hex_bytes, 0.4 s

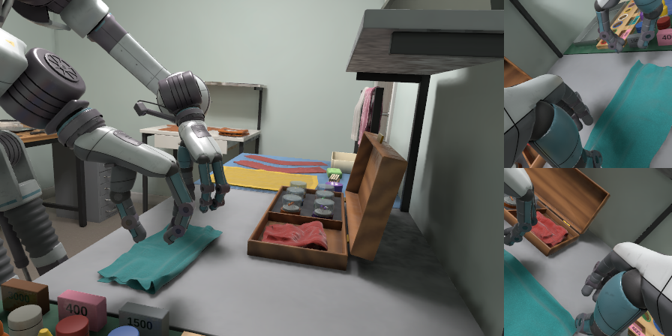R -138 218 511, 14 99 1, 99 -14 1, 30, tips 22 33 153, 30 83 154, 5 83 154. L -101 235 723, 1 100 0, -66 1 75, 44, tips 22 -26 153, 30 -89 155, 6 -90 154. Camera 1096, 1 22 98, 100 -6 0

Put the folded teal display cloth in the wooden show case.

7EE7FC7AA7E581773FBE98008008008008008008008008008388158148077FBAF39C78018037FA8007FF7F88007FE7F7
